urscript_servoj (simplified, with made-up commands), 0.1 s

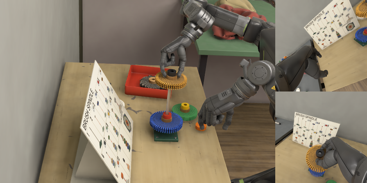R joints 113 24 -79 110 -111 74 -79, 489 69 256, 0 50 -87, 100 0 0, 20, tips 15 23 124, 15 72 125, 6 45 63, -10 42 56, -22 42 51. L joints 68 88 -23 127 87 -90 38, 394 365 242, 0 0 -100, -100 0 0, 36, tips 15 -12 124, 15 -81 125, 6 -44 74, -10 -40 66, -22 -39 59. Torso joints 174. Base. Camera 724 1479 1027, -7 -85 -51, -100 5 6
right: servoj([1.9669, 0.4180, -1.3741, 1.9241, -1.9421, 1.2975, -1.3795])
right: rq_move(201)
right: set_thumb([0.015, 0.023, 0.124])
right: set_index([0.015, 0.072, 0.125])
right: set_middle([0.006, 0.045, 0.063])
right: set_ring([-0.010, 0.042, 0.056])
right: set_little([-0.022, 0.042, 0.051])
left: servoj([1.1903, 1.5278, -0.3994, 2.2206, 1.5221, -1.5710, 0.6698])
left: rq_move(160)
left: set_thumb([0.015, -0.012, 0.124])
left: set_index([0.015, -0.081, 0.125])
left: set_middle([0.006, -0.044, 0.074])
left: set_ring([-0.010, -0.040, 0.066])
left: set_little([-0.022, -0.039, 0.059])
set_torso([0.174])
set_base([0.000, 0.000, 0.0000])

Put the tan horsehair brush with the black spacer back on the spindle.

right: servoj([1.9580, 0.4201, -1.3804, 1.9308, -1.9542, 1.2920, -1.3747])
right: rq_move(242)
right: set_thumb([0.016, 0.040, 0.120])
right: set_index([0.017, 0.056, 0.121])
right: set_ring([-0.011, 0.042, 0.056])
right: set_little([-0.021, 0.042, 0.051])
left: rq_move(161)
left: set_thumb([0.016, -0.012, 0.124])
left: set_little([-0.022, -0.040, 0.059])
